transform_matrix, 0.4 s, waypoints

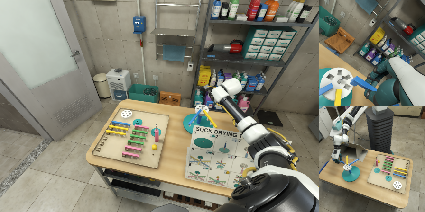R 460 -664 232, 4 -5 -100, 76 -65 6, 6, tips 15 35 124, 24 56 126, 7 56 125, -10 43 56, -22 42 51. Base. Head -30 42. Camera 64 -49 790, 64 -37 -67, -50 -87 0
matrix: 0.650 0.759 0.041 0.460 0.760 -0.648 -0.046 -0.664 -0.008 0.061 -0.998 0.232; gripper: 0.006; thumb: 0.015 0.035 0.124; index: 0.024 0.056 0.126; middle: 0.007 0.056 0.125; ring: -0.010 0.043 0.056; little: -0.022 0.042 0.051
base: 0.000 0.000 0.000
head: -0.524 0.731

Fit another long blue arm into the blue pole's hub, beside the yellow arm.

matrix: 0.650 0.758 0.050 0.458 0.760 -0.648 -0.056 -0.665 -0.010 0.074 -0.997 0.197; gripper: 0.000; thumb: 0.019 0.059 0.115; index: 0.021 0.043 0.121; middle: 0.005 0.044 0.119
base: 0.000 0.000 -0.001
